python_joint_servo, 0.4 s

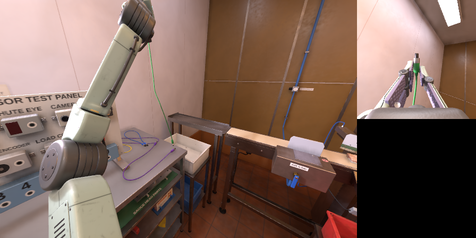R joints -20 114 34 72 -21 -49 -53, 820 -121 1609, 84 -17 52, -32 -92 21, 13. Torso joints 581. Base. Head -22 19. Camera 243 -36 1353, 87 -36 -33, -38 -92 0
arm.servo_j([-0.352, 1.994, 0.601, 1.251, -0.371, -0.859, -0.926])
arm.gripper.move(0.013)
torso.move(0.581)
base.move(0.000, 0.000, 0.000)
head.move(-0.391, 0.338)

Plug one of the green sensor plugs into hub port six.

arm.servo_j([-0.274, 2.040, 0.638, 1.059, -0.087, -0.566, -0.937])
arm.gripper.move(0.000)
